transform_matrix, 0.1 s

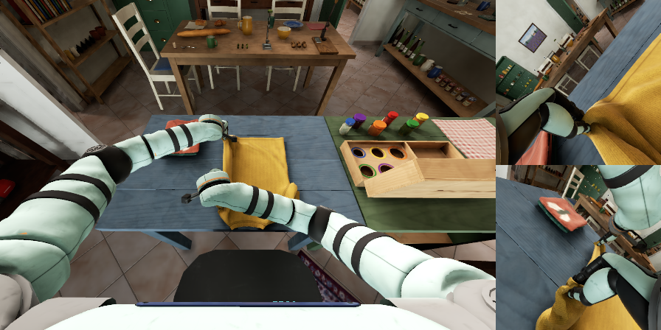R 392 119 869, 0 9 -100, 100 8 1, 0, tips 11 31 104, 18 41 105, 4 45 107. L 653 109 852, 14 1 -99, -98 11 -14, 0, tips 13 -30 105, 18 -42 105, 4 -42 106. Base. Head 0 50. Camera 126 10 1394, 56 -1 -83, 0 -100 1
right matrix: -0.075 0.997 -0.001 0.392 0.993 0.075 0.091 0.119 0.091 0.006 -0.996 0.869; gripper: 0.000; thumb: 0.011 0.031 0.104; index: 0.018 0.041 0.105; middle: 0.004 0.045 0.107
left matrix: -0.106 -0.984 0.144 0.653 -0.994 0.108 0.005 0.109 -0.021 -0.142 -0.990 0.852; gripper: 0.000; thumb: 0.013 -0.030 0.105; index: 0.018 -0.042 0.105; middle: 0.004 -0.042 0.106
base: 0.000 0.000 0.000
head: 0.001 0.872

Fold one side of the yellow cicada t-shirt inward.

right matrix: -0.075 0.997 -0.002 0.392 0.992 0.075 0.100 0.117 0.100 0.006 -0.995 0.869; thumb: 0.018 0.068 0.083; index: 0.014 0.016 0.089; middle: 0.004 0.028 0.097
left matrix: -0.106 -0.984 0.144 0.654 -0.994 0.109 0.014 0.108 -0.029 -0.142 -0.989 0.852; thumb: 0.019 -0.070 0.081; index: 0.015 -0.016 0.089; middle: 0.005 -0.029 0.097
head: -0.001 0.872
